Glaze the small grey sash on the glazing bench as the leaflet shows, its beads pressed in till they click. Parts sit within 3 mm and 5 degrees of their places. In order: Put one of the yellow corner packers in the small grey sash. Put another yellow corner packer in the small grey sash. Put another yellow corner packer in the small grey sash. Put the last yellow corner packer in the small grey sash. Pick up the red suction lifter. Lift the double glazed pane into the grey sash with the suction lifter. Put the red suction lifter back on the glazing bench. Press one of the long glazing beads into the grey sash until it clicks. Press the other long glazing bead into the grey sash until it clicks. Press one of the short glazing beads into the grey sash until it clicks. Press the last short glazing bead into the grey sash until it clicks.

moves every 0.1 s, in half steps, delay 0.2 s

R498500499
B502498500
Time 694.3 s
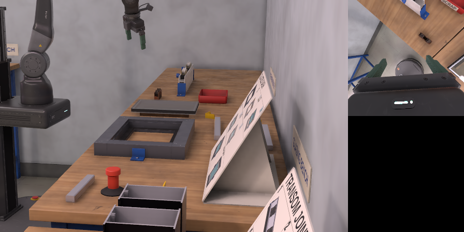C513 R458562856507591540558528424110e367476840

B506493501
B513485503
B520477505
B527471506
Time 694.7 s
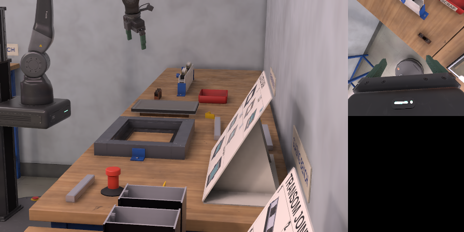C513 R459562854507592540558528424110e367476838

B532465506
B536460507
B540455508
B544452509
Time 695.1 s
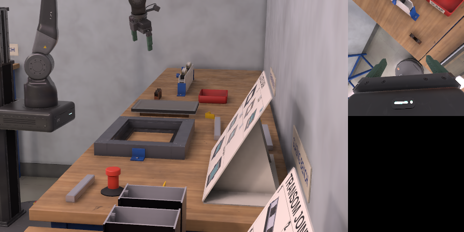C513 R468562841507592540560528425110e375476825

B546450509
B546448510
B546448510
B546449510
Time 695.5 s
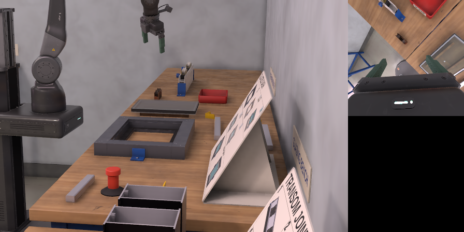C513 R482562820506592540562528427110e389476802

B544452509
R499498502 B541455508
B537459507
B533464507
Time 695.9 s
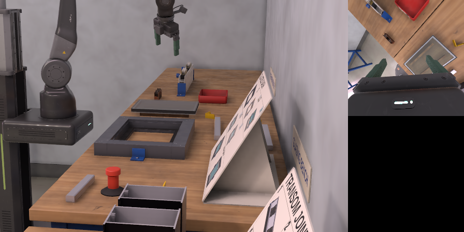C513 R496562798504591540564528428110e404476778

B527470506
B521476504
B515483503
B508491502
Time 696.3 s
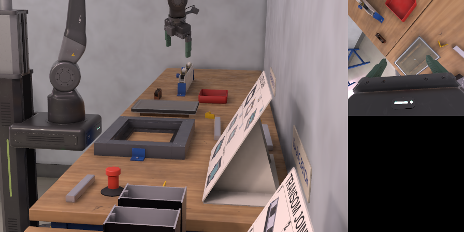C513 R507562784504591540565529430110e415476761

hold
hold
hold
hold
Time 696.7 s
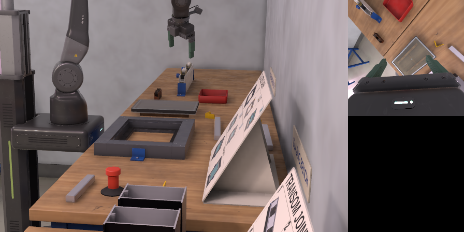C513 R509561781504591540565528430110e419476756

hold
hold
R509512496500498496460
R524530492500494488460
R540552485503492481460
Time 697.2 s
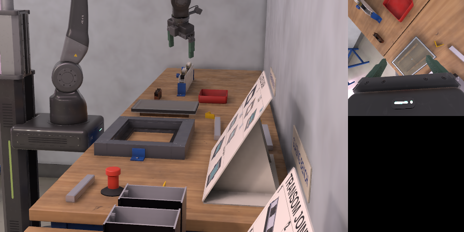C513 R509562781504591540565528430110e419476756

R552568481504488474500
R559580478505486473460
R562586477507486471460
R561588479507486471470
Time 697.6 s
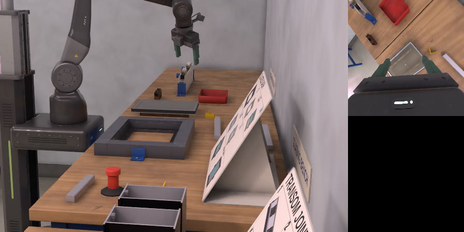C513 R517572779513590543573521435078e426477756

R555586480507484471500
R548580483507486474500
R543570485508488479500
R528548489505492484500
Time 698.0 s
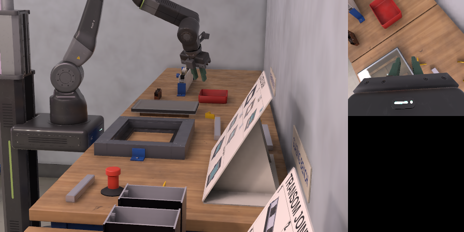C513 R531593774526582550584506445030e446485754

R516528494504494490500
R504510498
hold
hold
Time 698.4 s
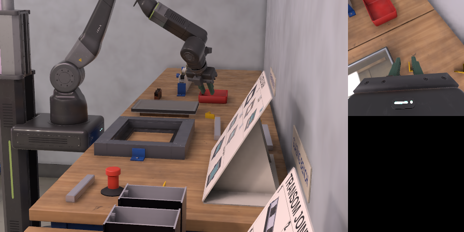C513 R537602772531578555587500450030e454489752

hold
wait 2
R497496501
hold
hold
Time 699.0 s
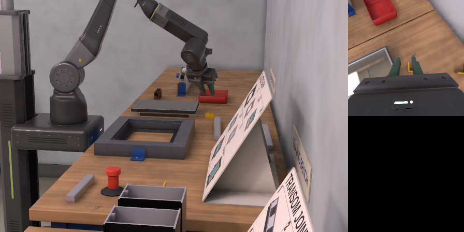C513 R537603772531578555587500451030e454489752

hold
R497518493
R499538487
R500556486498502499500
R501562491
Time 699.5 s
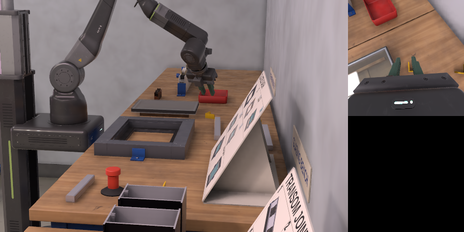C513 R537604772531578555587500451030e455490751

R499556497
R502544501
R501532506
R501526506
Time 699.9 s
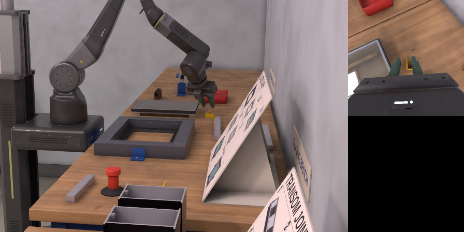C513 R537616770532578554587500450030e463495750

R501518503
R499510502501500498470
R499506502
R499504502
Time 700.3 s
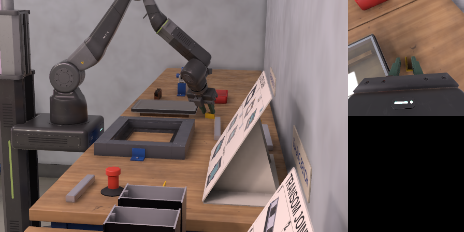C513 R538622771532578554587500450030e467498750

hold
hold
R498498499
hold
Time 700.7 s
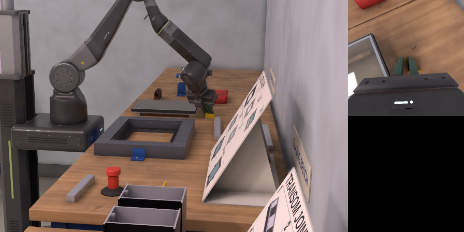C513 R538623771532577554586499450005e468499750

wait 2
R498476499500502500500
R498450496500506500500
R494436487503516499500
R491436477507528497500
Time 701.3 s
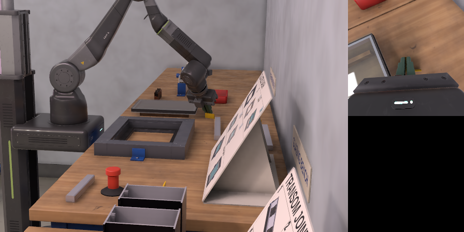C513 R538622771532577554586499449004e467498750

R489450469506534494500
R490468468506536494500
R490478468506538494500
R489480465506538494500
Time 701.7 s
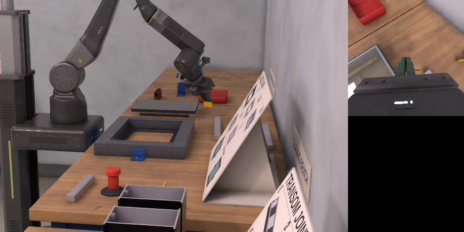C513 R537609767543575550576500435004e455490749

R486480463503538495500
R486482463503538495500
R486482463502540494500
R485484460502540494500
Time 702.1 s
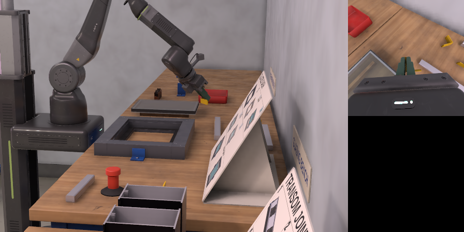C513 R535605759559571539555500416004e448486748

R483486459502538494500
R482486458500538496500
R482488458500538496500
R482488458500538496500
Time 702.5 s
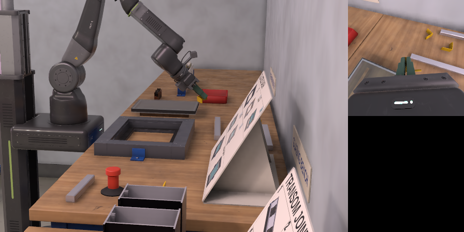C513 R532602751570568521528500404004e440482748

R481492455501540498500
R482492458499538497500
R481496459498538499500
R479498458500538500500
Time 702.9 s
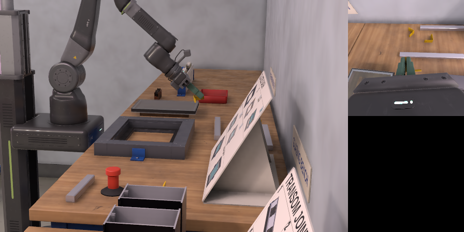C513 R528600741575566500500500400004e435480749

R479498458500538500500
R479500458501536503500
R480502461501536503500
R478502460501536503500
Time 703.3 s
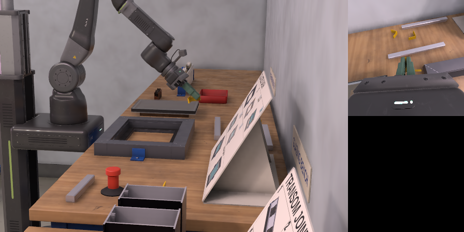C513 R524599732572566479472500404004e433480749

R479504463501536503500
R479504463501538503500
R479506463503538502500
R478508464503536502500
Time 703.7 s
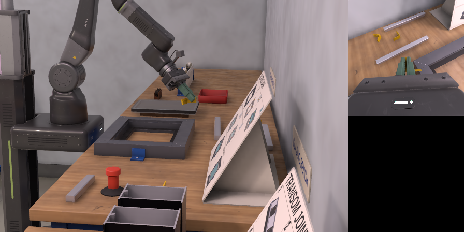C513 R520600724563567461448500415004e433480748

R479510466502536504500
R478510467504536505500
R480508468505536503500
R479510470505536503500
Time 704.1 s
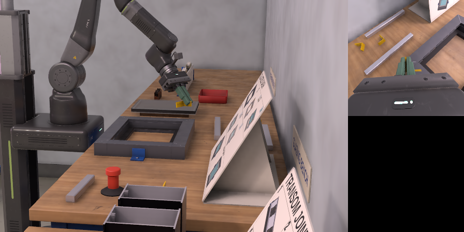C513 R516602716549570447426500432004e436481748

R479512473503536502500
R479512473503536502500
R479510473504538500500
R479510473506538502500
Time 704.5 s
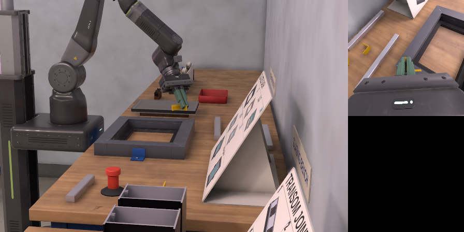C513 R511604709532573439411500454004e441483746

R480512476506536502500
R481514478504536500500
R481514478504536500500
R482512479504536500500
